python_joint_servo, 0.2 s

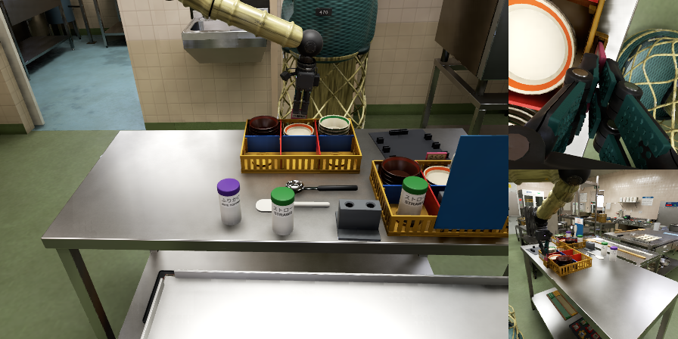R joints 98 31 61 130 -100 -73 0, 495 -44 101, 1 -10 -99, -99 -16 1, 4. Torso joints 753. Base. Camera 1756 103 697, -80 -21 -56, -22 97 -4
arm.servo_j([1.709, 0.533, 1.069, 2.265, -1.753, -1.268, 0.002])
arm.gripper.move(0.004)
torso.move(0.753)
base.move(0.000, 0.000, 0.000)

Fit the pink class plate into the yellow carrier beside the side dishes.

arm.servo_j([1.689, 0.583, 1.074, 2.275, -1.779, -1.211, -0.029])
arm.gripper.move(0.000)
torso.move(0.752)
